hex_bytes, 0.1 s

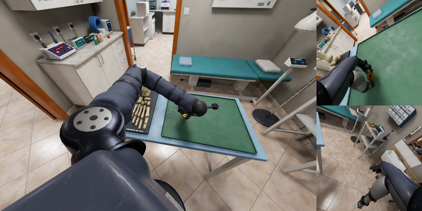R 570 308 -248, 0 100 0, 87 0 49, 96, tips 15 -12 123, 21 106 124, 4 106 125, -13 107 122, -28 104 102. L 175 546 410, 0 100 0, 16 0 -99, 21, tips 15 -30 124, 24 -66 125, 6 -65 125, -10 -41 59, -20 -38 56. Base. Head 51 48. Camera 592, 0 74 67, 100 0 0

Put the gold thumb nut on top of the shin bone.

800800800800800800000800800800800800800800800800800800800800800800779770793800800800EF0800800800800800800800800800800800800800800800800800800800800
